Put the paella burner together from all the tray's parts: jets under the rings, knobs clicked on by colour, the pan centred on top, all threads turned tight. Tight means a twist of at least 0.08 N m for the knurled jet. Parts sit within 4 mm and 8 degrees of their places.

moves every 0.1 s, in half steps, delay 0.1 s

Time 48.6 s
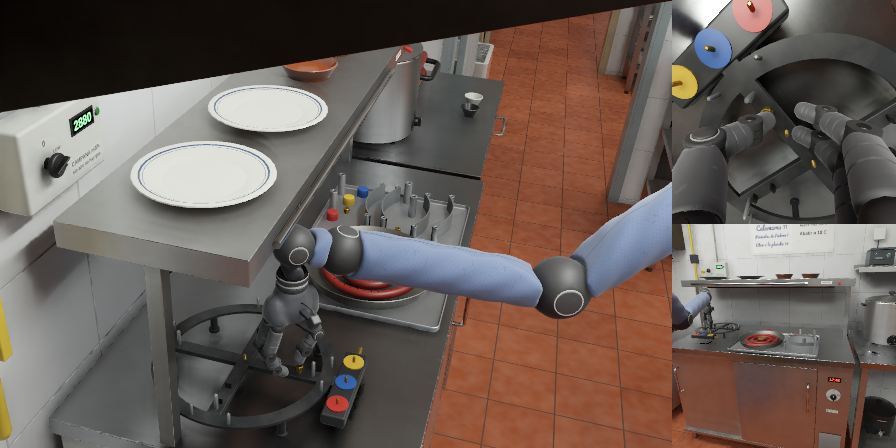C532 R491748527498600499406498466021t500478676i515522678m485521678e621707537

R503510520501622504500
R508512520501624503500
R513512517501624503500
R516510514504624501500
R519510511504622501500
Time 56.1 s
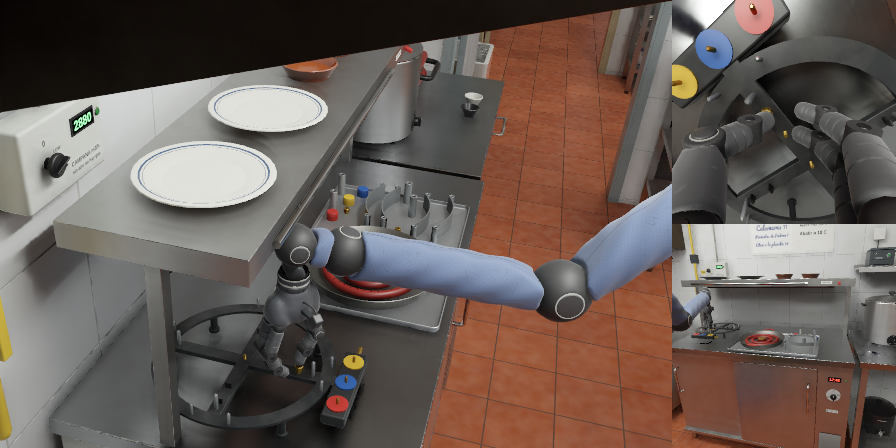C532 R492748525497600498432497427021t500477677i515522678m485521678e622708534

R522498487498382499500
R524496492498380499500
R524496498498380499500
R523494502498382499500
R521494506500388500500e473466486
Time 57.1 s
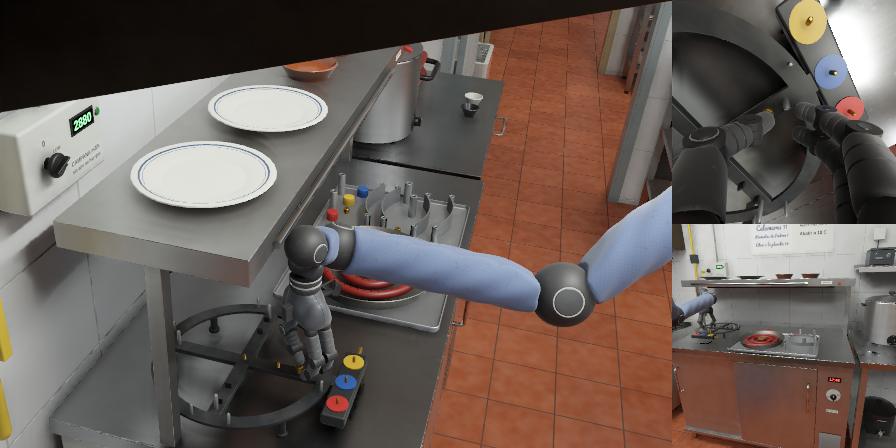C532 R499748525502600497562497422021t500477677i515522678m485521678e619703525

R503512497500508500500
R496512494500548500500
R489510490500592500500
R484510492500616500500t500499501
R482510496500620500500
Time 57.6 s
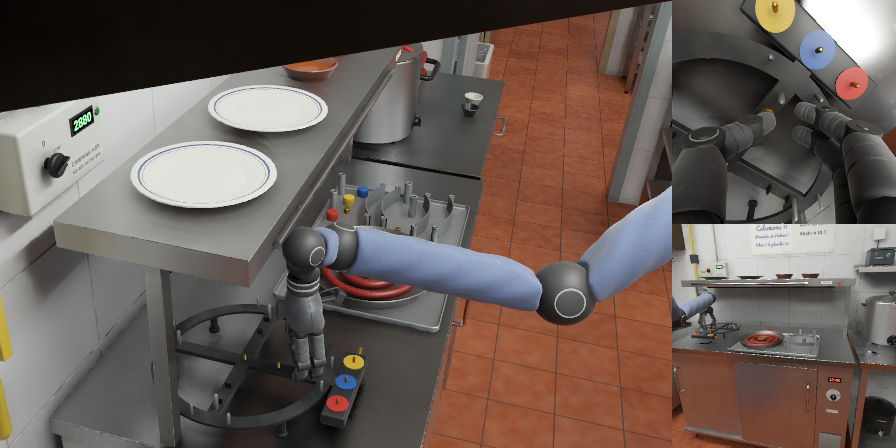C532 R496749524500600497513497401020t500479675i515522678m485521678e621705529

R482510502500620500500t500498502
R483508505499622502500t500497502
R486508510499622502500
R489510513499620502500t500496502
R494510517499620502500t500496502
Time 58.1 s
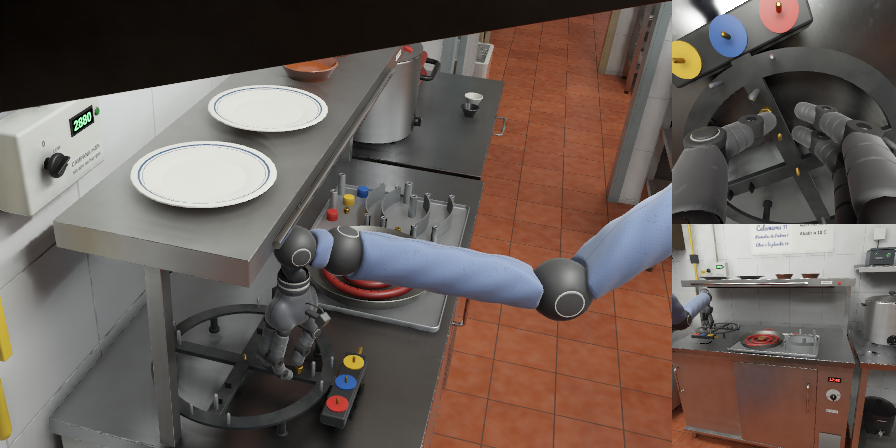C532 R491749526498600499418497443019t500479676i515522678m485521678e621707536

R499510519501620503500t500495502
R503510520501620503500t500495503
R508510520501622503500t500494503
R512510519501622503500t500494503
R517510519502622501500
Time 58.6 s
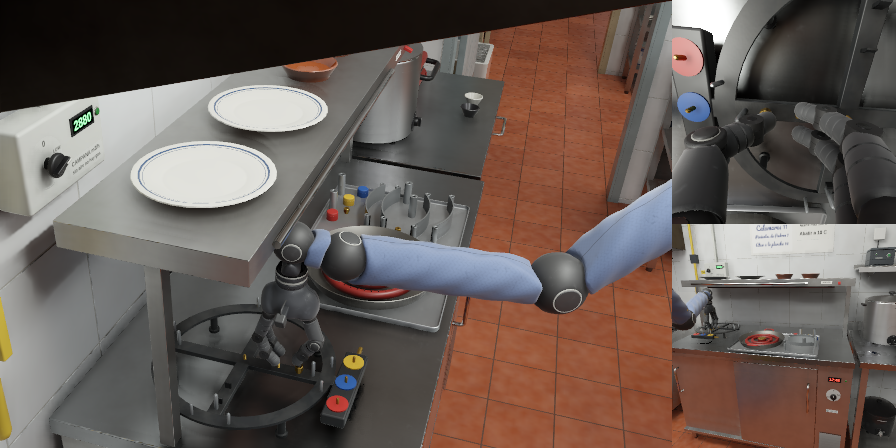C532 R491749532497600501411497546020t500479676i515522678m485521678e621707542

R520510516502620501500t500494502
R524510511504620501500t500493502
R526510505504620499500t500494502
R525508501504612499500
R517500500504574499500
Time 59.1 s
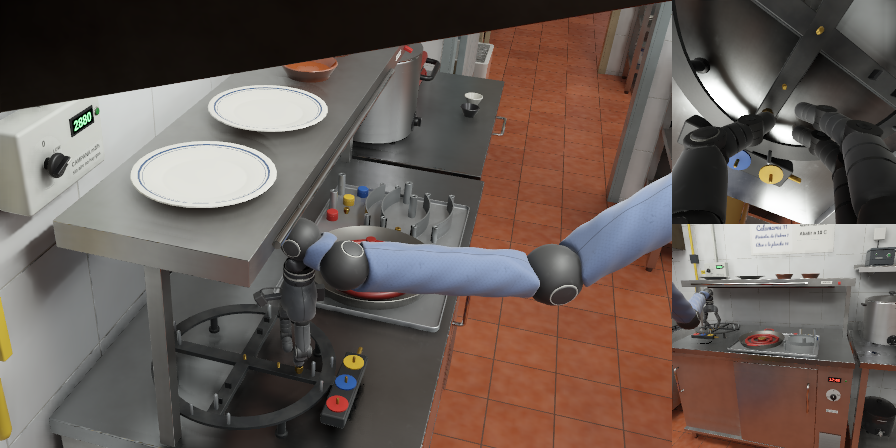C532 R496749534500600502497498600021t500478677i515522678m485521678e620706548

R506492496t500494502
R495492479498506499500
R489496466494502500500t500497501
R493504472t500503499
R500512487499500502500t500505498
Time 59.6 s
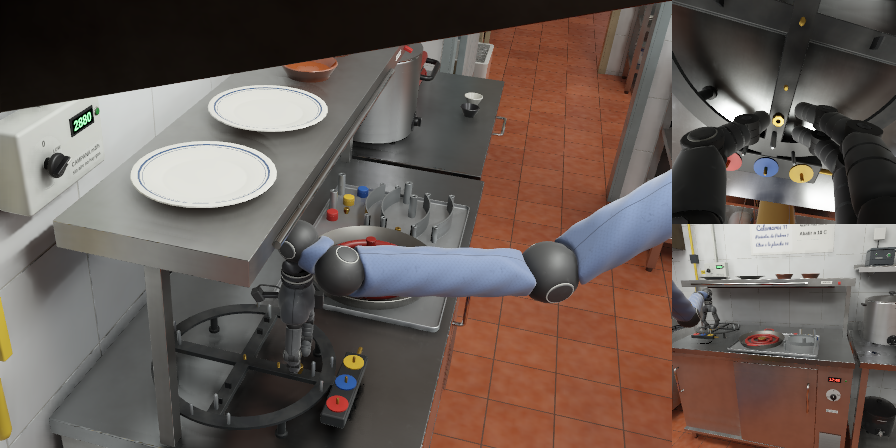C532 R494749530501600500509500600026t500473678i515522678m485521678e618704544

R504518499
R504516499
R503508499
hold
hold
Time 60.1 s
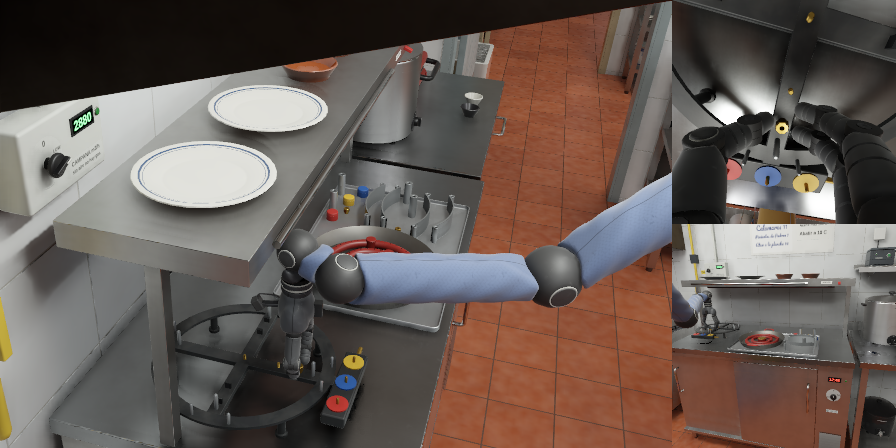C532 R494753530500600500509500600022t500477677i515522678m485521678e619705543

hold
hold
hold
R502496501
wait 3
Rt500505500i500494500m500496500
hold
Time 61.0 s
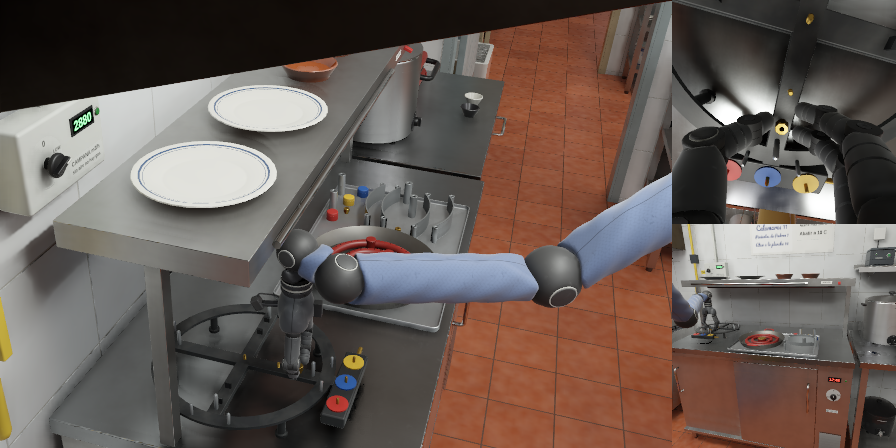C532 R494753530500600500509500600022t500477677i515521678m485521678e619705543

Rt500505500m500496500
Rt500505500i500494500m500495500
Rt500500499i500494500
Rt500499500i500494500m500495500
Ri500494500m500495500
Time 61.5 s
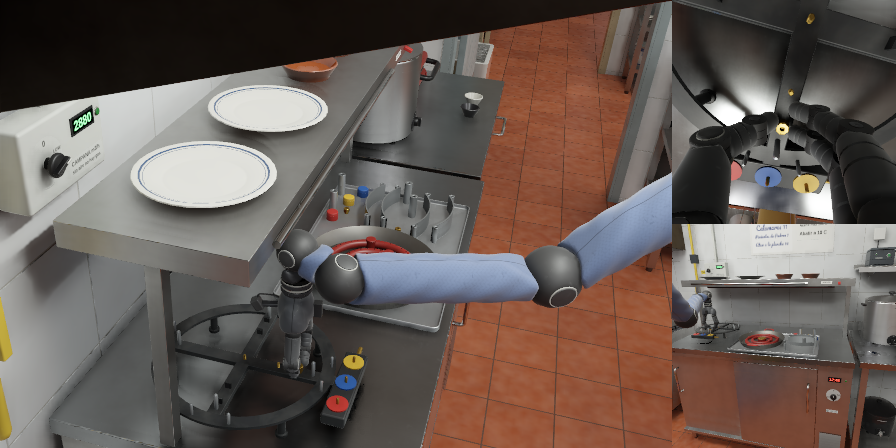C532 R494753530500600500509500600009t500482677i515512678m485515678e619705543

Rt500505498i500496498m500497499
Rt500517493i500490494m500490495
R503496499t500526488i500484491m500483492
R502496501500512500500t500528486i500484491m500480490
R505494504500536500500i500489495m500479490
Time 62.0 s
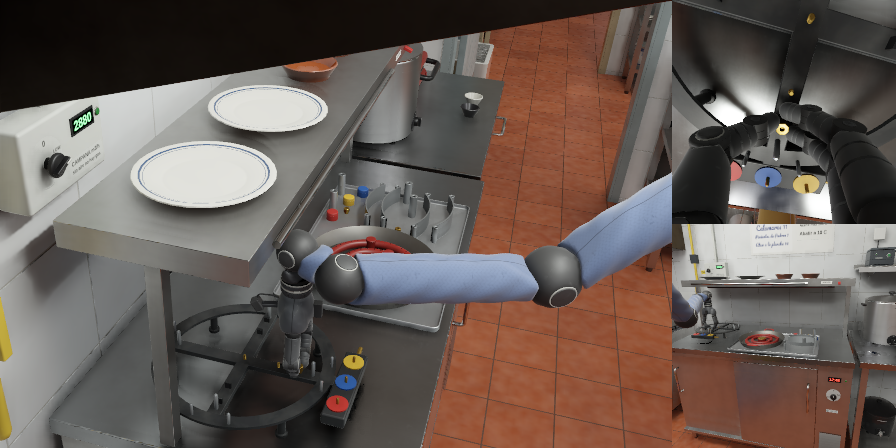C532 R494753529500600500510500599000t500485675i515499672m485513678e619705542

R504494506502552501500m500477490
R506494507502558501500t500524487m500477489
R507494505500556500500i500493497
R507494505500552500500
R507494505500540500500
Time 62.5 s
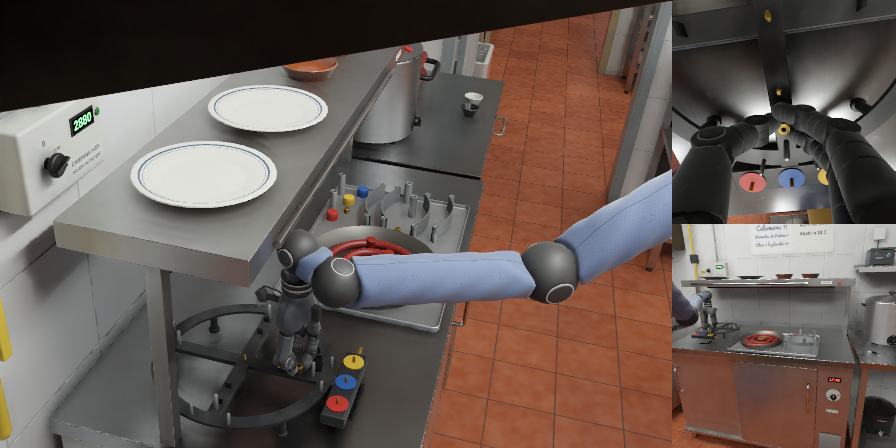C532 R494753530500600500552501585000t500486675i515496672m485514678e616702543

R506494502500522500500
hold
R508494496
hold
Rt500512495i500497498m500487495
Rt500499500i500499500m500499500
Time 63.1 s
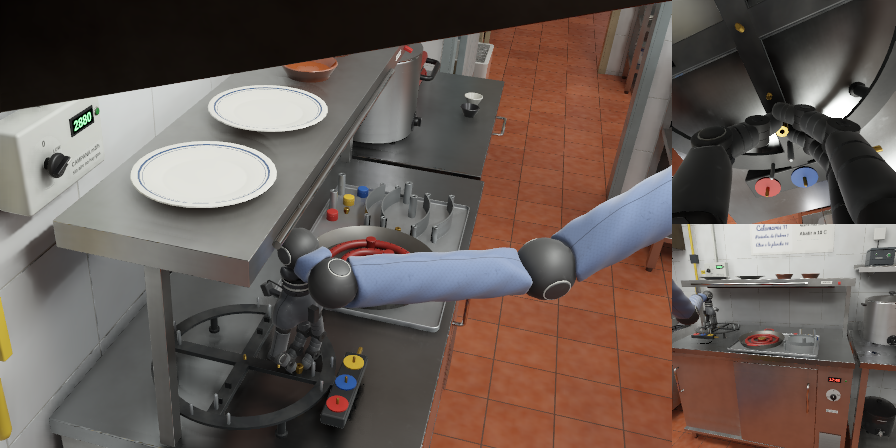C532 R494753531499600500564500577000t500486675i515496672m485514678e616701544

Rt500499500i500501500m500501500
Rt500498499i500503500m500503499
Rt500498499i500504500m500504499
Rt500494500i500514503m500506500
Rt500493501i500518505
Rt500492502i500517505m500503501
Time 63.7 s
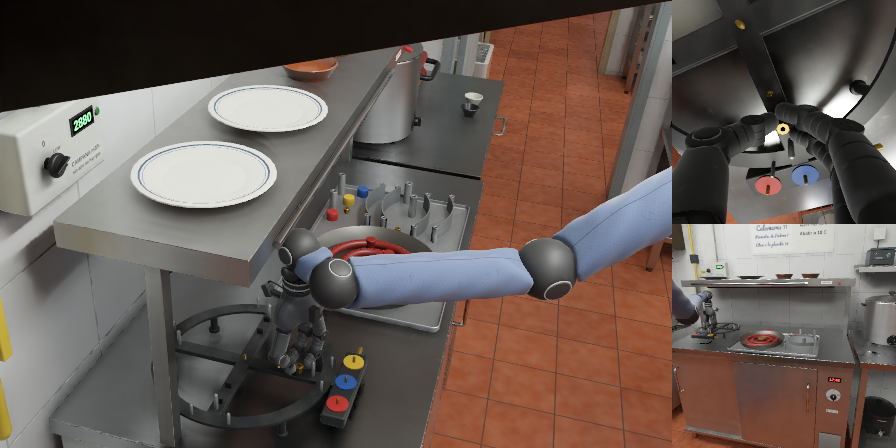C532 R495753530500600500564501577009t500480675i515504673m485519678e616701544

Rt500498501i500512503m500501500
Rt500501501i500507502
Ri500504501
hold
Rt500501500
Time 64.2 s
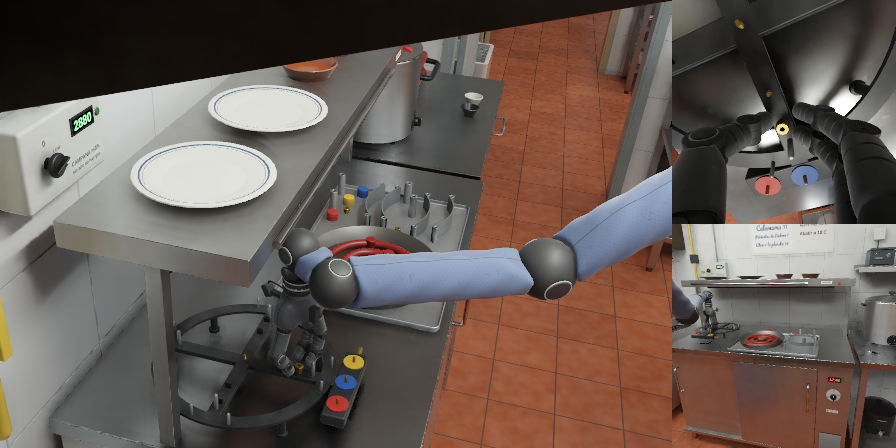C532 R495753531500600500564501577021t500477677i515520678m485521678e616701543

Ri500501500
hold
R501490509503498503500
R496478524509494512500
R504472548513488517500
R526474574515484518500
R546480596513482516500
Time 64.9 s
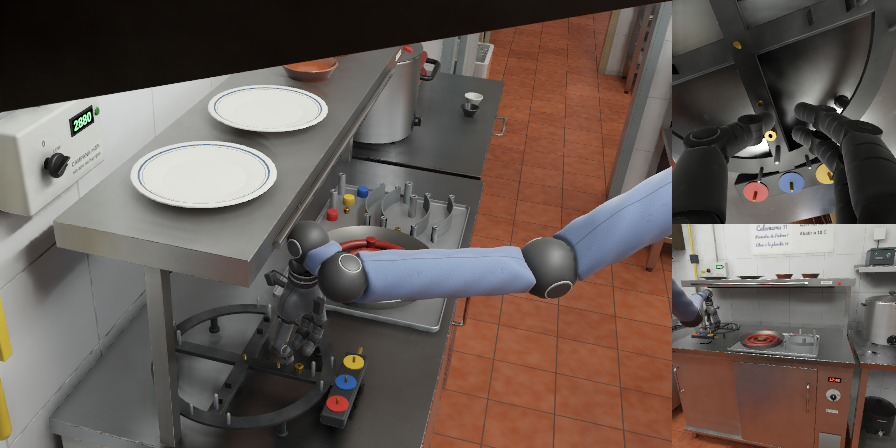C532 R496749540489599507558500582021t500477677i515521678m485521678e621707554

R554480609509480512500
R555484618505480508500
R555490622502480505500
R557496623502482501500
R558500626503482499500
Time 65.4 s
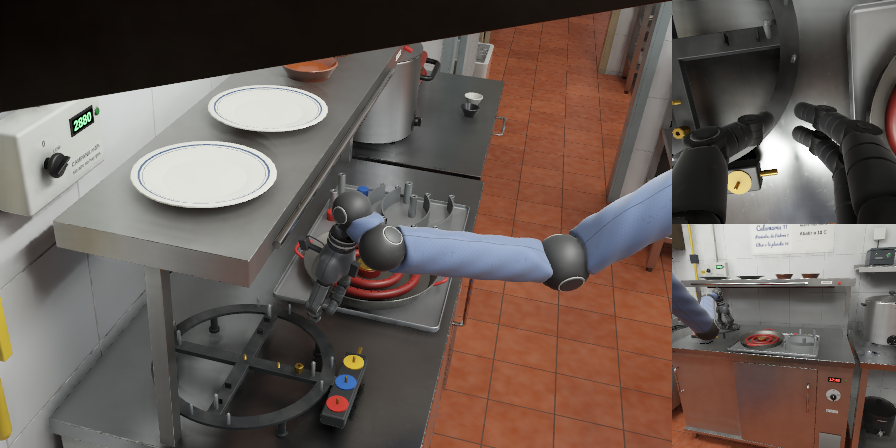C532 R509746571480598509542500591021t500478677i515521678m485521678e638719577

R560502628503482499500
R558502626501482498500m500499500
R560500628501482496500
R560500628502482494500
R559500624502482494500
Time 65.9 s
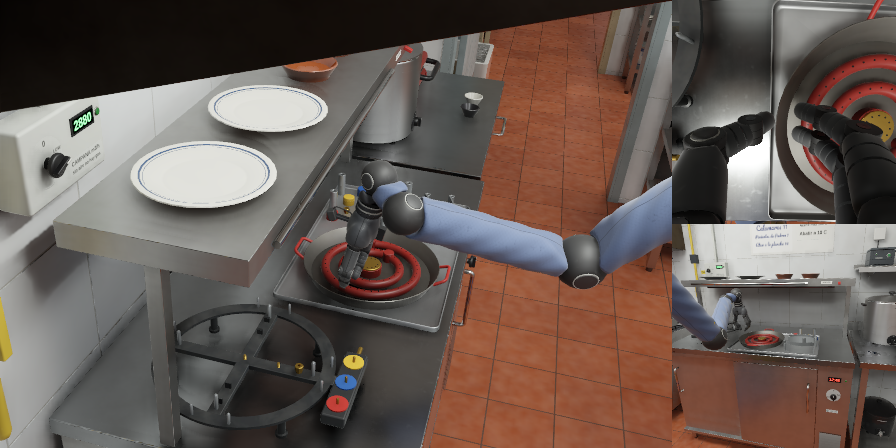C532 R524747606481598506526499597021t500478677i515521678m485520678e652726589

R559500624502482494500
R561500625503482492500
R559498624501482492500
R559498624502482490500
R560498622502482490500
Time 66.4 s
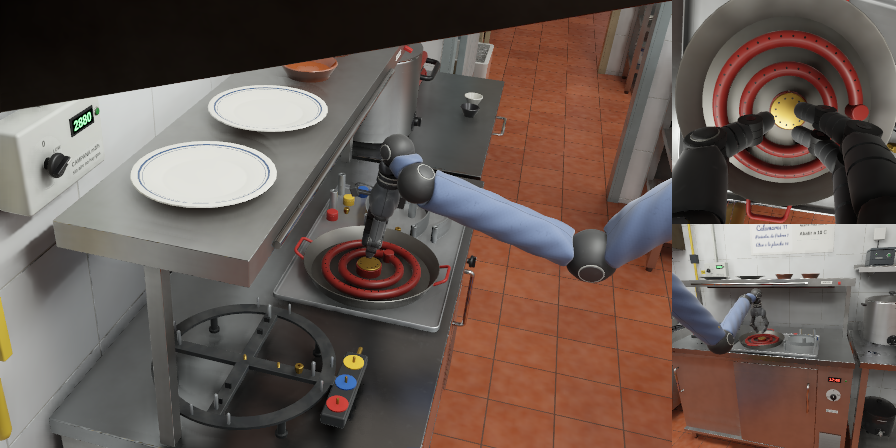C532 R539748639486599503509498600020t500478677i515521678m485520678e660726598

R559498624502482490500
R557500619500482489500
R554500615500484489500
R552502615500484489500
R543506603499484491500
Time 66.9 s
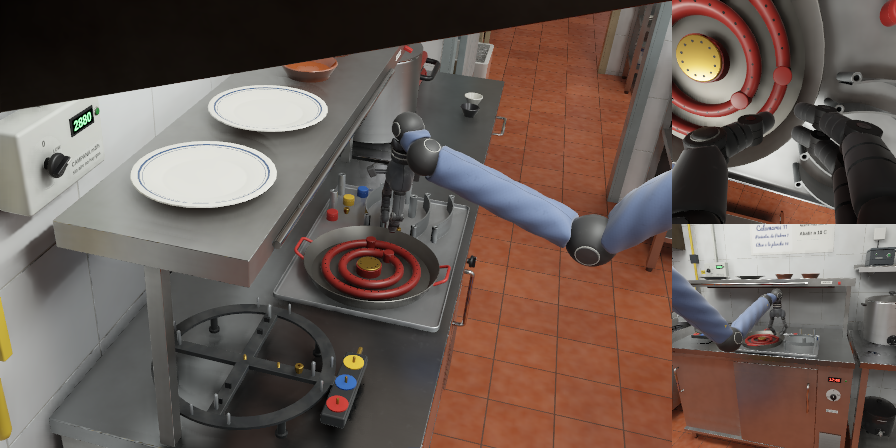C532 R554750672495600501492499600020t500478677i515521678m485520678e662722609

R531510590499486491500
R520510563500490494500
R511502529
hold
R501494496502500501500
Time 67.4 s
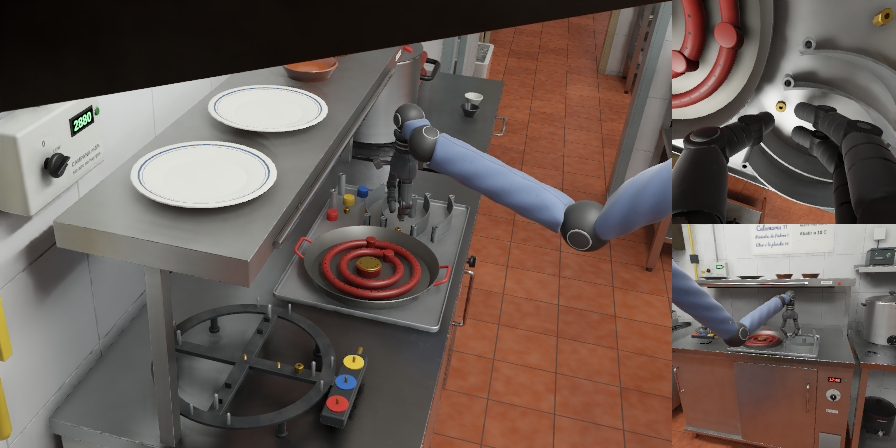C532 R558752686500600500484500599020t500478677i515521678m485520678e660718614

hold
R506506496
R513526494
R515538493
R511538493
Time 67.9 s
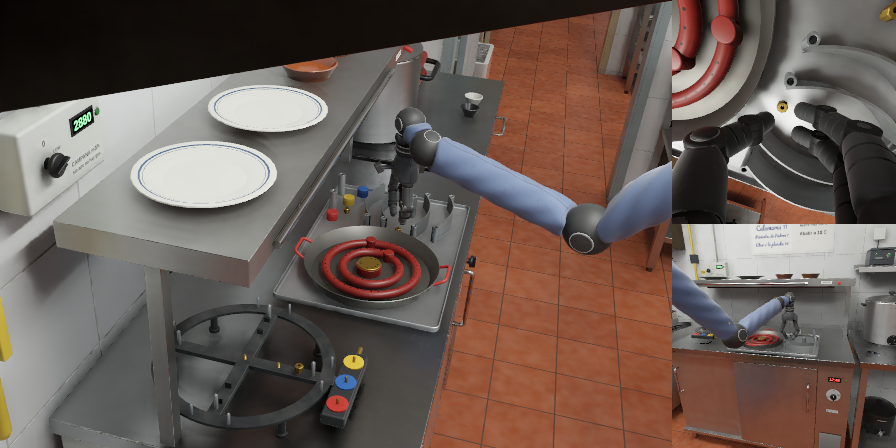C532 R559757685500600500484500599020t500478677i515521678m485520678e661720612

R505532498
R503532497
R503524497
R503510499
hold
